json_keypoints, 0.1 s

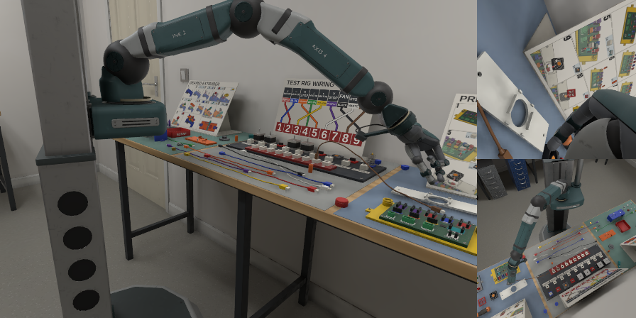R 662 -511 81, -1 -56 -83, 100 -7 3, 7, tips 15 31 125, 16 63 126, 6 43 74. Base. Camera -56 -866 297, 45 85 -27, 88 -46 3
{"arm": {"points": [662.8, -443.8, 180.4, 647.9, -509.8, 80.3, 675.3, -511.6, 81.2], "thumb": [15.3, 30.7, 124.8], "index": [15.7, 63.1, 125.5], "middle": [5.8, 43.2, 74.0]}, "base": [0.0, 0.0, 0.000]}

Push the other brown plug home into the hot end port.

{"arm": {"points": [665.3, -449.3, 159.7, 649.4, -519.3, 62.5, 676.5, -520.2, 62.5], "thumb": [15.1, 30.9, 124.8], "index": [15.7, 63.0, 125.5], "middle": [6.2, 43.2, 73.6]}}
